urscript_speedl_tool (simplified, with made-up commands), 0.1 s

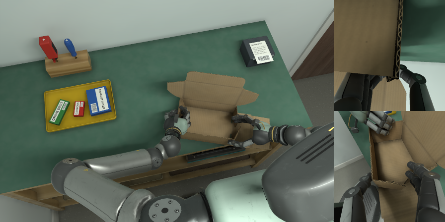R 277 1114 410, -76 59 28, 32 -4 95, 76, tips 0 -47 149, 23 49 150, 0 46 149, -23 59 148. L 52 1113 494, 17 57 80, -98 3 19, 8, tips 0 15 145, 23 -17 145, 0 -11 147, -23 -5 145. Base. Camera 2004, 0 91 41, 100 0 0

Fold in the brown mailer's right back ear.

right: speedl(in_tool([0.000, 0.000, 0.000, 0.00, 0.00, 0.00]), a=5)
right: rq_move(90)
right: set_thumb([0.000, -0.032, -0.008])
right: set_index([0.000, 0.000, 0.000])
right: set_middle([0.000, 0.000, 0.000])
right: set_ring([0.000, 0.000, 0.000])
left: speedl(in_tool([0.000, 0.000, 0.000, 0.00, 0.00, 0.00]), a=5)
left: rq_move(255)
left: set_thumb([0.000, 0.000, 0.000])
left: set_index([0.000, 0.000, 0.000])
left: set_middle([0.000, 0.000, 0.000])
left: set_ring([0.000, 0.000, 0.000])
set_base([0.000, 0.000, 0.00])
